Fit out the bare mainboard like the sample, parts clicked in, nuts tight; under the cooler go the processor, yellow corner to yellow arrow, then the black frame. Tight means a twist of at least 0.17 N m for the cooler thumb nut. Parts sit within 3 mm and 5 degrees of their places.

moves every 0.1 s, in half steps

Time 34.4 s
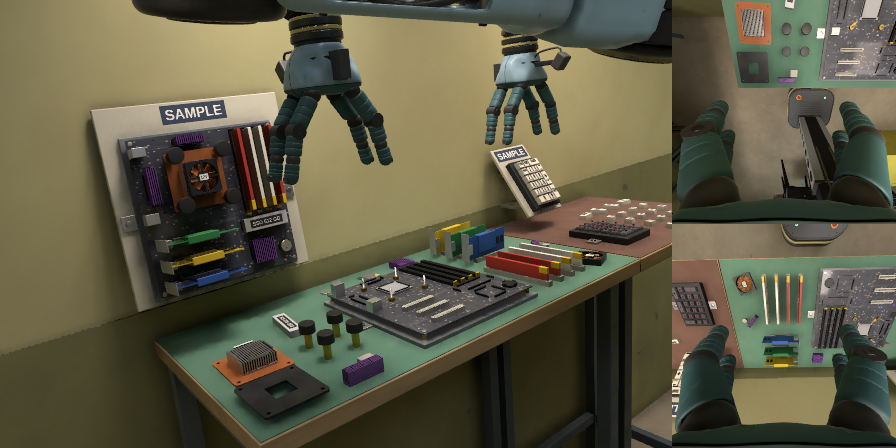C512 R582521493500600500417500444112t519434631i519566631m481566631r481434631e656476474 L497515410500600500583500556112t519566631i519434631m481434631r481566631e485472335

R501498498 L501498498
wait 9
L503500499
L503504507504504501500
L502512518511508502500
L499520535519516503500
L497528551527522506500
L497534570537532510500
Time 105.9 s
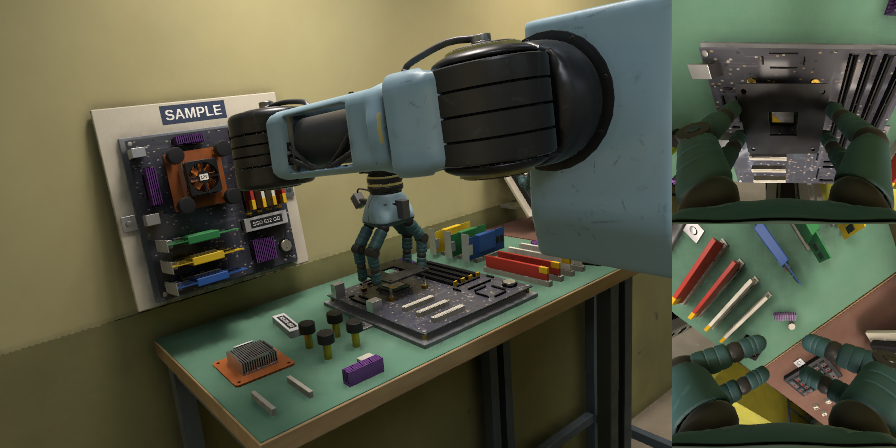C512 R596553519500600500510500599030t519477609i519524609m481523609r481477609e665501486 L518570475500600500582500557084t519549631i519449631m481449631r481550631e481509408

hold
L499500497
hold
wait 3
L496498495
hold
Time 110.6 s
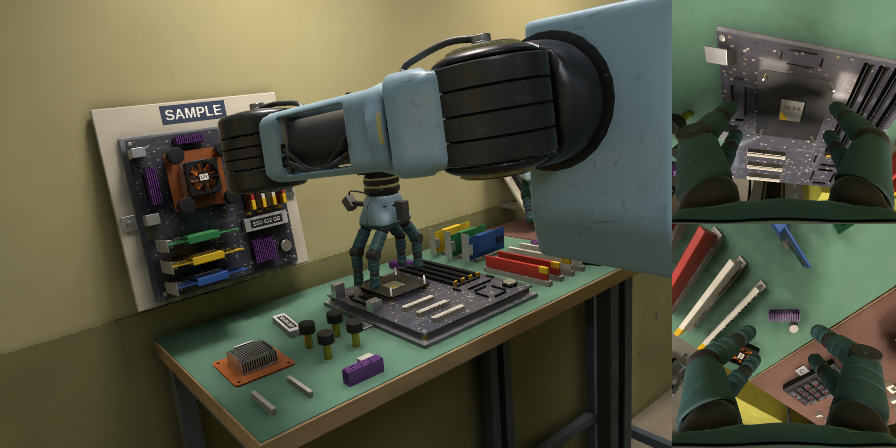C512 R600568519507600499510500600055t519464631i519535631m481536631r481465631e664505486 L516569472500600500569500572096t519555631i519443631m481443631r481555631e478509404

R504530498t500504499i500494499m500494499r500506499 L465458444500400500500r500501500
R502524497t500500501i500502500m500501500r500498500 L460460441500392500500
R499518497 L459464440498388499500
R499512497t500499500 L454464439498386499500
L450468441498386499500
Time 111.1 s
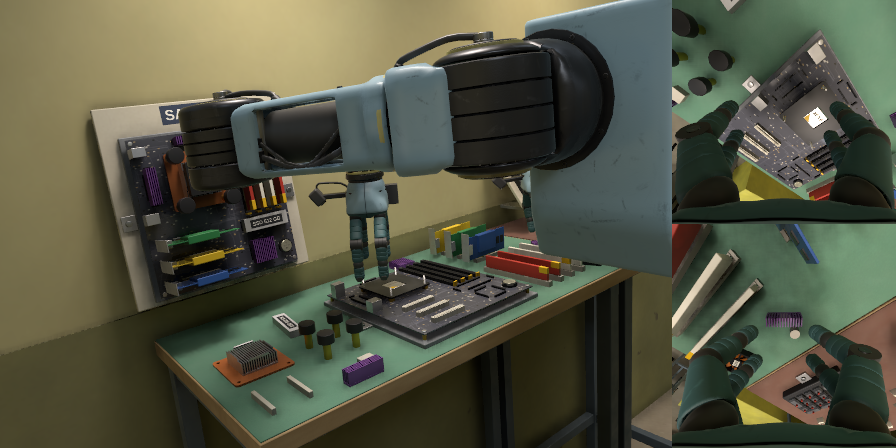C512 R600573519509600499510500600052t519466631i519534631m481534631r481466631e664506487 L508562461500600500505500600095t519556631i519445631m481444631r481556631e471505394

R501502498 L446470441498386499500
L440472442498386499500
L438476442498386499500
L432480443500386500500
L429482444500386500500e480490430
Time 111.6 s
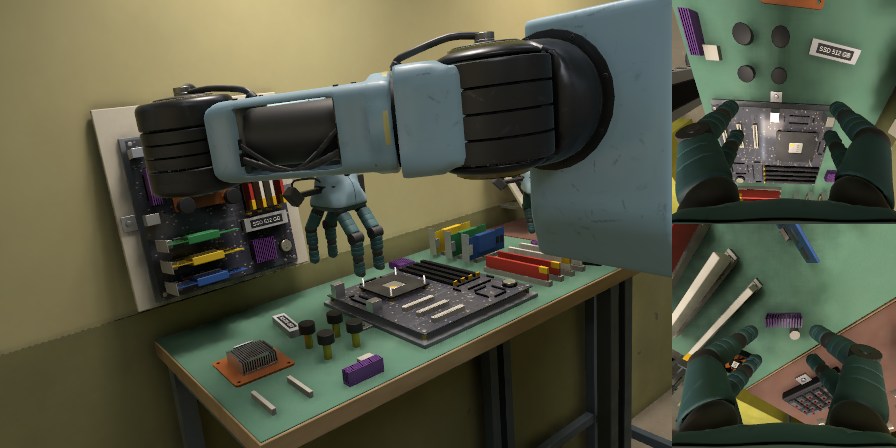C512 R600573519509600499510500600053t519465631i519534631m481534631r481466631e664506487 L496556450500600501433500574095t519556631i519445631m481444631r481556631e465504380

L427486444497386501500e488488429
L421488445498386499500
R499500497 L420490447498386499500
L417492448500388500500
L421494453499396502500
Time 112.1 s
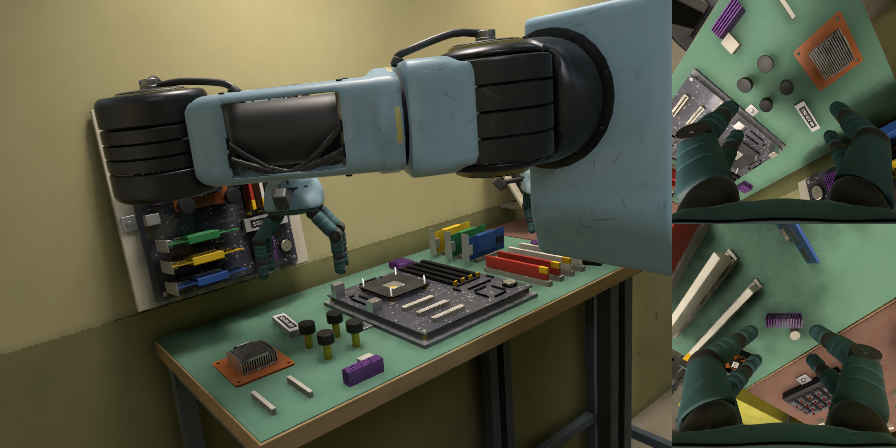C512 R600574519509600499510500600053t519465631i519534631m481534631r481466631e664506487 L481554440501600501400501506095t519556631i519445631m481444631r481556631e462502365

L431496459499410502500
L445498467499428502500
L461498475500450500500
L477498484500468500500
hold
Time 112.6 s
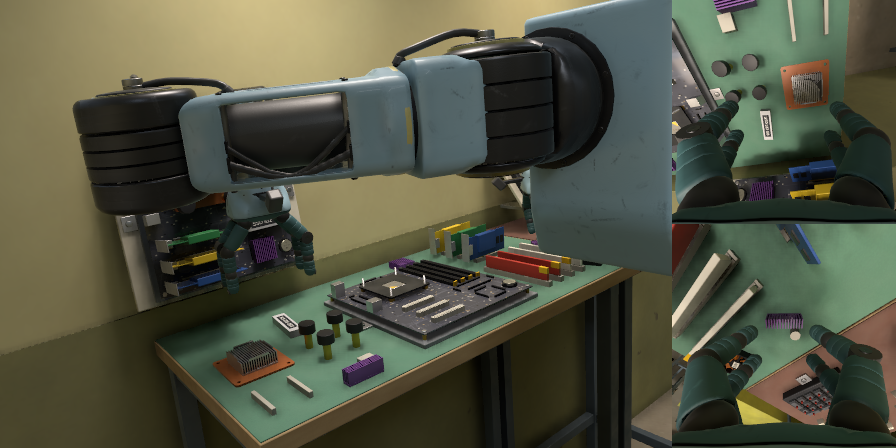C512 R600574519509600499510500600053t519465631i519534631m481534631r481466631e664506487 L470554434500600500409500459095t519556631i519445631m481444631r481556631e462503357

hold
hold
hold
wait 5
R501502498
R501504498
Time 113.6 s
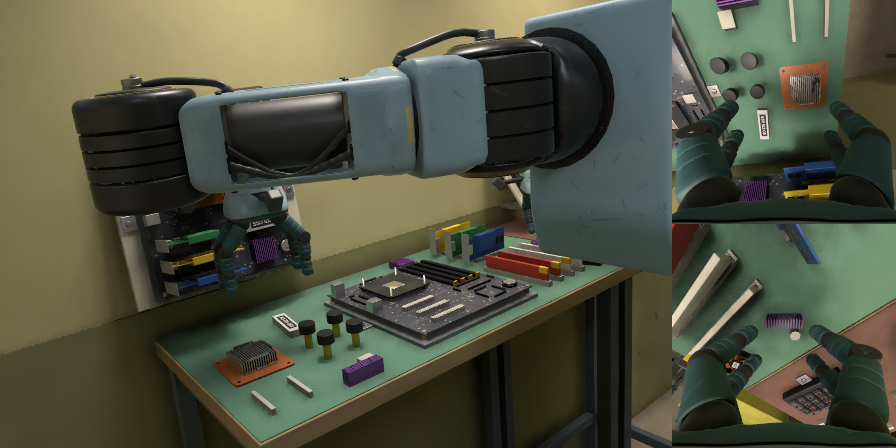C512 R600574519509600499510500600053t519465631i519534631m481534631r481466631e664506487 L470554433500600500410500456095t519556631i519445631m481444631r481556631e462503357

R501512498
R501518498
R501522498
R501522498
R501518498
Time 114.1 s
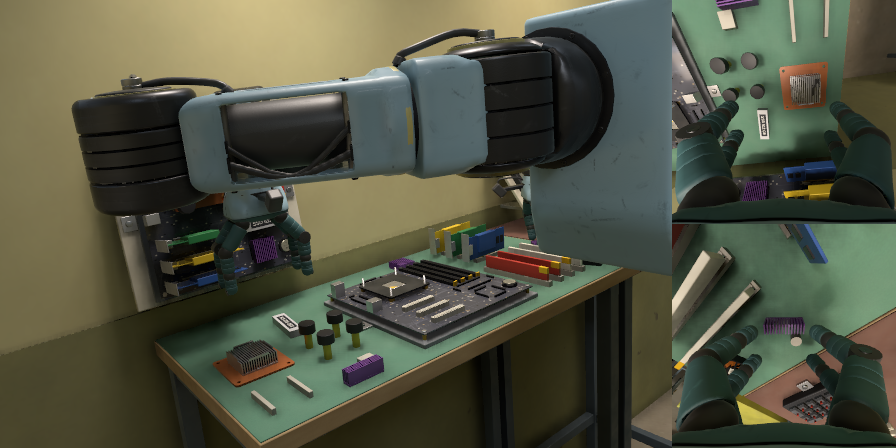C512 R600577519509600499510500600053t519465631i519534631m481534631r481466631e663507487 L470554433500600500410500456095t519556631i519445631m481444631r481556631e462503357

R501512498
hold
R501502498
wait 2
Rt500505500i500495500m500495500r500505500
hold
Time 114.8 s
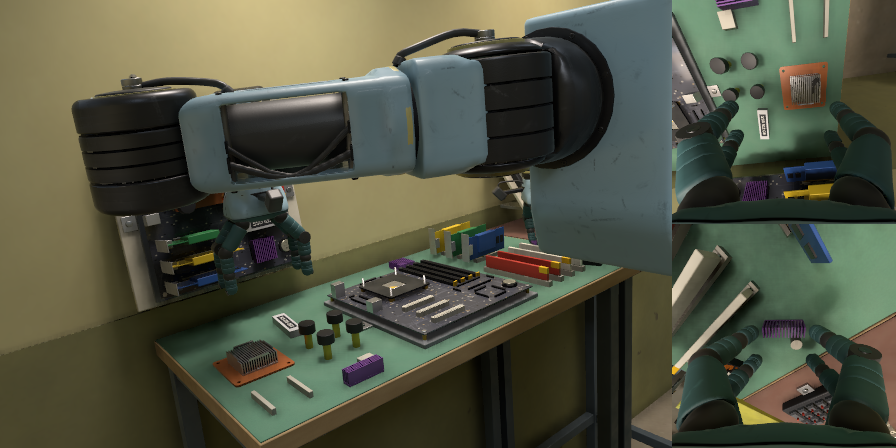C512 R600579519509600499510500600049t519468631i519533631m481532631r481467631e663507487 L470554433500600500410500456095t519556631i519445631m481444631r481556631e462503357

Ri500495500m500495500r500505500
Rt500505500i500495500m500495500r500505500
Ri500495500m500495500r500505500
Rt500500501i500499500m500499500r500501500
Rt500507498i500487497m500488497r500512497
Rt500516495i500475492m500477492r500523492
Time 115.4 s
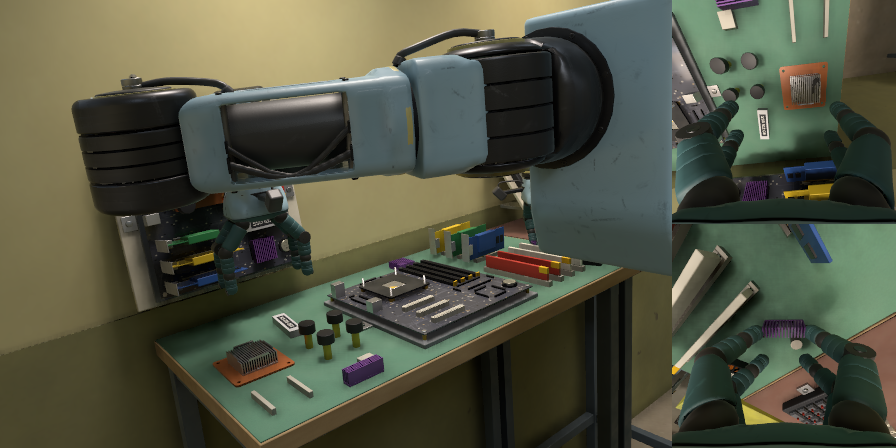C512 R600579519509600499510500600040t519472631i519528631m481522630r481477630e663507487 L470554433500600500410500456095t519556631i519445631m481444631r481556631e462503357

Rt500522492i500467487m500470487r500530487
Rt500520494i500469488m500479491r500521491
R501496498t500518495i500470490m500492497r500508497
R501490498t500513497i500477493m500501502r500499502
R499482497t500510498i500482495m500505503r500494503
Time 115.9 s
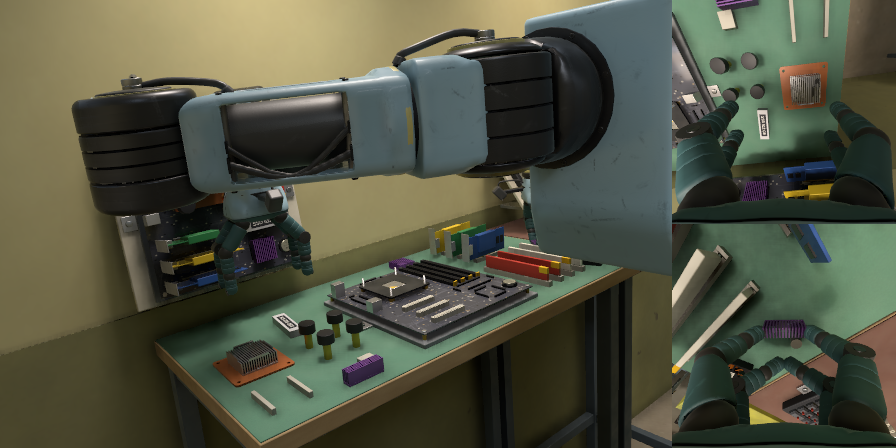C512 R600578519509600499510500600038t519473630i519528631m481507625r481493625e663507487 L470554433500600500410500456095t519556631i519445631m481444631r481556631e462503357

R493470495500502500500t500508499i500486497m500508504r500492504
R481458492500506500500t500506499i500489498m500510503r500490503
R464448485500510500500t500505500i500491499m500509503r500491503
R442444475500516500500t500505500i500492499m500507502r500493502e464484521
R419442463500522500500i500491498m500504501r500496501e445484527
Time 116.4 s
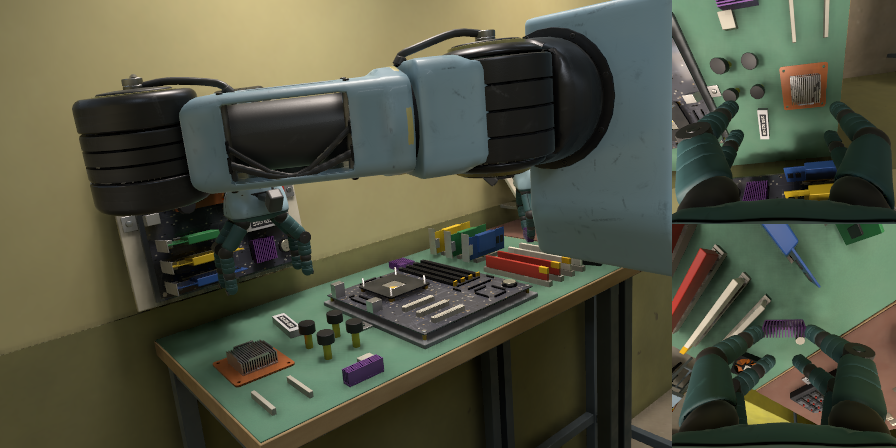C512 R594570516508600499516500599040t519472631i519528631m481518630r481482630e661505488 L470554433500600500410500456095t519556631i519445631m481444631r481556631e462503357

R399446457502528501500t500507499i500489498m500500499r500501500e426482534
R384450449500534500500i500490498m500499500r500501500
R374458447499536502500t500506499
R371464445499538502500i500491498m500501500r500499500 L501500498
R367474442501538503500t500505499i500492499m500502501r500498501
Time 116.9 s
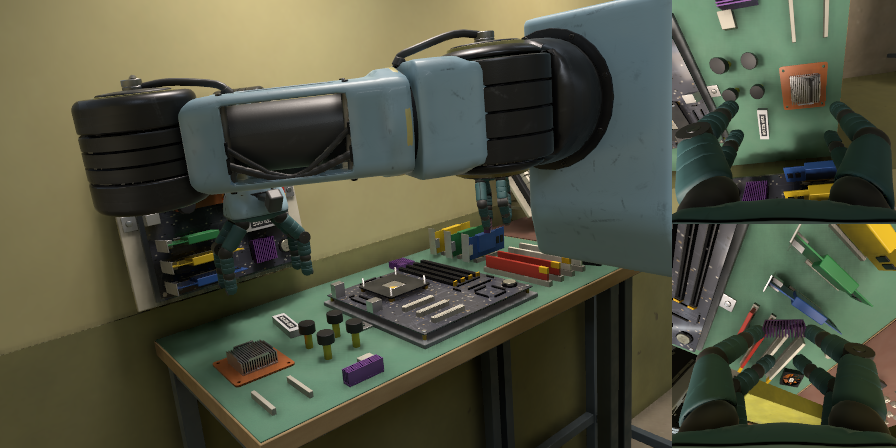C512 R570561507508600497538500592040t519473631i519528631m481518629r481482630e644503495 L470554433500600500410500456095t519556631i519445631m481444631r481556631e462503357

R367484442502538501500t500504499i500493499m500503501r500497501
R366496441501538503500m500503501r500497501
R366506444499538502500e371502496
R366514444499538502500m500501500r500499500e371506486
R366518444500538500500t500506499i500490498m500498499r500502499e367506474
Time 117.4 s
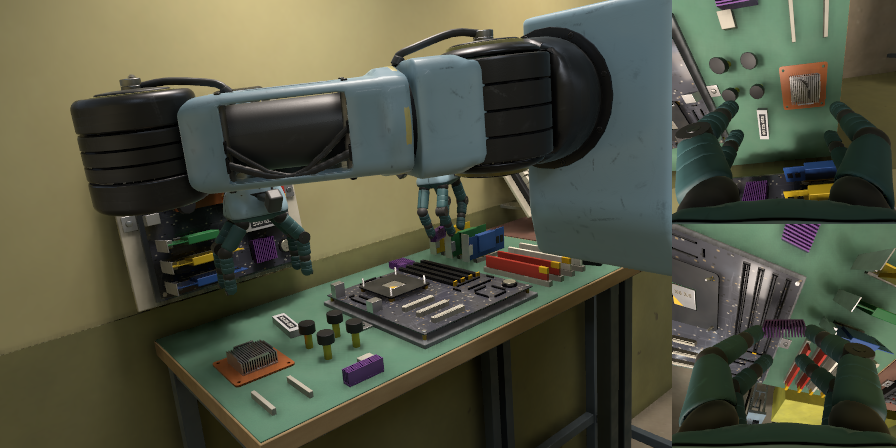C512 R543561496507600494561500579040t519473631i519529632m481521630r481479631e619502496 L469554433500600500410500456095t519556631i519445631m481444631r481556631e462503357

R367522442502538501500t500507499i500488498m500496499r500504499
R369524443502538501500t500508498i500487497m500495498r500505498
R377528446501536503500m500496499
R391534454501532503500t500506499i500490498m500499500r500501500
R411534463501526503500t500505499i500491498m500502501r500498501
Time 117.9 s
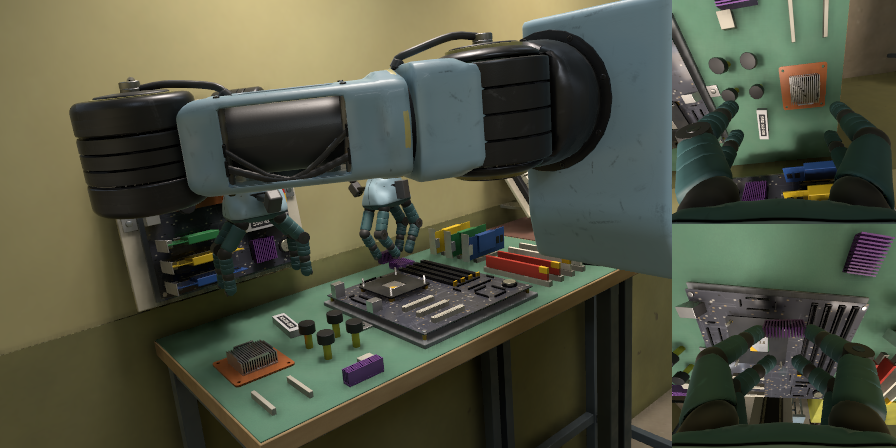C512 R518566486506600493578500562040t519473631i519528632m481517629r481483629e594505487 L469554433500600500410500456095t519556631i519445631m481444631r481556631e462503357

R436534473501518503500t500504499i500492498m500504501r500496501
R460528484501512503500i500493498m500504501r500496501
R480522494i500494499m500504501r500496501
R494514498t500506499i500490498m500499500r500501500
Rt500510498i500484496m500493498r500507498
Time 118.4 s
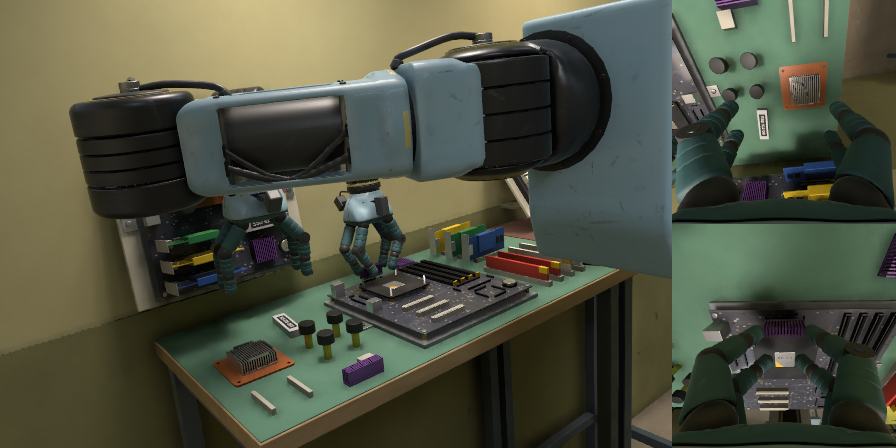C512 R511571483505600492582500557040t519473631i519528631m481520630r481480630e585508480 L469554433500600500410500456095t519556631i519445631m481444631r481556631e462503357

R503502499502500501500t500512497i500481495m500489496r500511496
Rt500511497i500482495m500492497r500508497
Rt500508499i500486497m500499500r500501500
Rt500506499i500488498m500505502r500495502
Rt500505499i500490498m500507502r500493502
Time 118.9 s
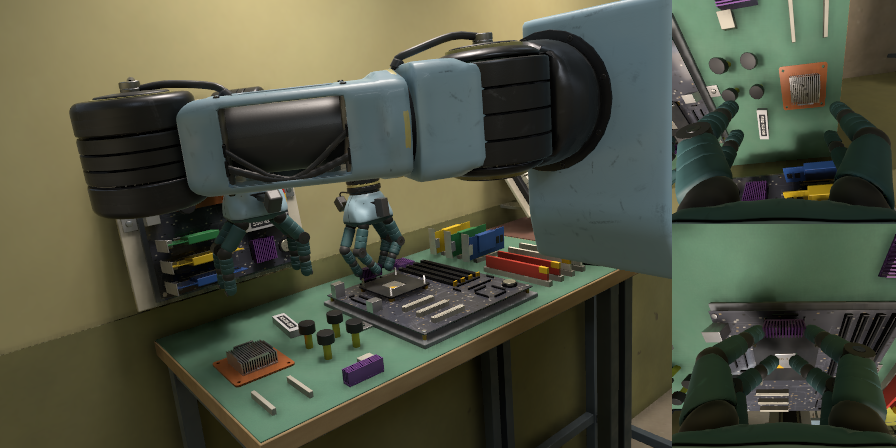C512 R511571483505600493582500557040t519473631i519528631m481514629r481485629e585508480 L469554433500600500410500456095t519556631i519445631m481444631r481556631e462503357

Rt500504499i500492498m500507502r500493502
Ri500493498m500506501r500494501
Rm500503501r500497501
Rt500508498i500488497m500497499r500503499
Rt500511497i500482495m500491497r500510497
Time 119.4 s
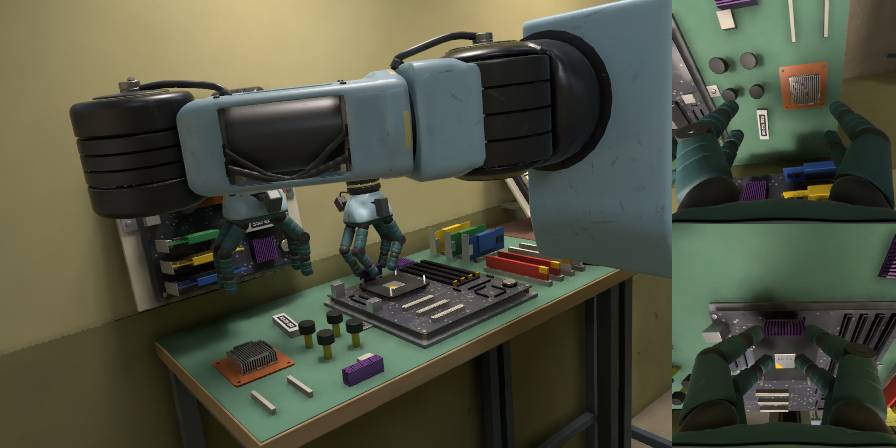C512 R511571483505600493582500557040t519473631i519528631m481519630r481481630e585508480 L469554433500600500410500456095t519556631i519445631m481444631r481556631e462503357

Rt500514497i500478494m500487496r500513496
Rt500513497i500479494m500491497r500509497
Rt500511498i500482496m500498500r500502500
R506498499t500508499i500486497m500505502r500495502
Rt500506499i500489498m500508503r500492503
